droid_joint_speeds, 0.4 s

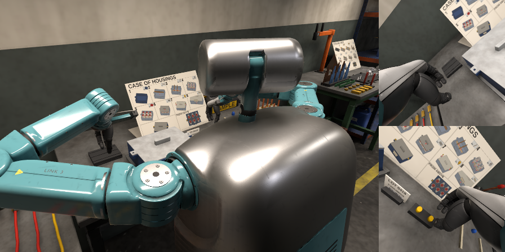R joints 97 63 -89 102 62 -62 47, 583 -326 936, 0 0 -100, 100 -1 0, 26, tips 15 26 124, 21 67 125, 4 68 125. L joints 110 61 -84 129 68 -84 69, 484 227 1031, 1 -1 -100, -100 0 -1, 26, tips 15 -26 124, 21 -67 125, 4 -67 125. Torso joints 249. Base. Camera -226 375 1463, 73 -50 -47, -57 -82 0

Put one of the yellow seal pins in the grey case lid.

[0.00, 0.00, 0.00, 0.00, 0.00, 0.00, 0.00, 0.73, 0.000, 0.000, 0.000, 0.000, 0.000, 0.000, 0.000, 0.000, 0.000, -0.05, 0.51, 0.09, 0.01, 0.13, 0.17, -0.50, 0.73, 0.000, 0.000, 0.000, 0.000, 0.000, 0.000, 0.000, 0.000, 0.000, 0.000, 0.000, 0.000, 0.000]
